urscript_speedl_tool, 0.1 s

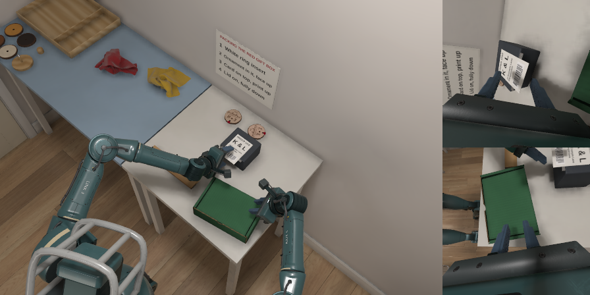R 143 1287 551, -46 83 30, 50 -3 86, 28. L 46 1318 765, 52 61 60, -39 80 -46, 62. Base. Camera 2215, 2 85 52, 100 -2 0

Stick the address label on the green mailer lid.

speedl(in_tool([0.000, 0.000, 0.000, 0.00, 0.00, 0.00]), a=5) # right
rq_move(190) # right
speedl(in_tool([0.001, -0.033, 0.035, 0.00, 0.00, 0.00]), a=5) # left
rq_move(111) # left
set_base([0.000, 0.000, 0.00])
